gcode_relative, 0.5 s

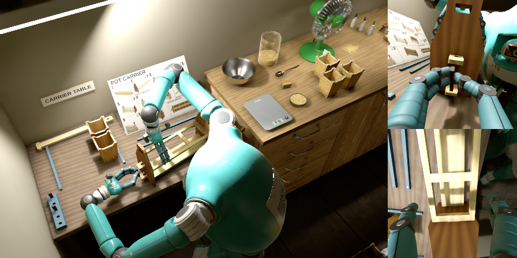R 349 -101 157, -2 0 -100, -82 58 1, 126, tips 0 -76 145, 12 74 147, -12 74 147. L 422 -3 90, -54 -84 -3, -84 53 8, 1, tips 0 9 144, 12 -10 146, -12 -9 146. Base. Camera -124 805 1443, 20 -63 -75, -96 -28 -2

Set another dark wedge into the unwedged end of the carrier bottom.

T2 G91 G1 X-6.8 Y-18.8 Z-5.5 A5.3 B7.1 C0.6 S0.0
